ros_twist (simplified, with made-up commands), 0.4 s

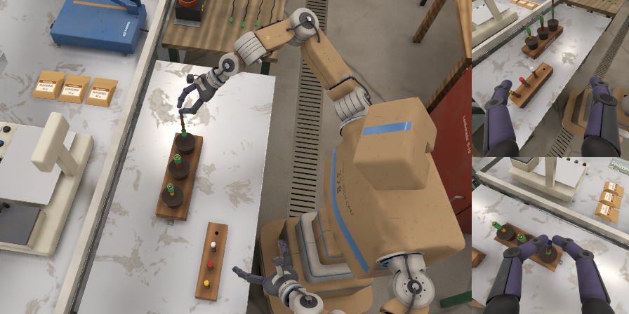R 564 -371 303, 71 12 -70, 17 -99 1, 5, tips 0 -11 146, 0 10 147. L 380 137 284, 31 -73 -61, -92 -39 0, 126, tips 0 75 146, 0 -74 147. Base. Camera 520 392 1387, -9 -46 -88, -99 12 4

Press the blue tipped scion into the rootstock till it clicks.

right_twist: {linear: {x: -0.001, y: 0.001, z: -0.017}, angular: {x: 0.00, y: 0.00, z: 0.00}}
right_gripper: {position: 0.000}
right_thumb: {thumb_x: 0.000, thumb_y: 0.014, thumb_z: -0.005}
right_index: {index_x: 0.000, index_y: -0.020, index_z: -0.007}
left_twist: {linear: {x: 0.000, y: 0.000, z: 0.000}, angular: {x: 0.00, y: 0.00, z: 0.00}}
left_gripper: {position: 0.126}
left_thumb: {thumb_x: 0.000, thumb_y: 0.000, thumb_z: 0.000}
left_index: {index_x: 0.000, index_y: 0.000, index_z: 0.000}
cmd_vel: {linear: {x: 0.000, y: 0.000}, angular: {z: 0.000}}
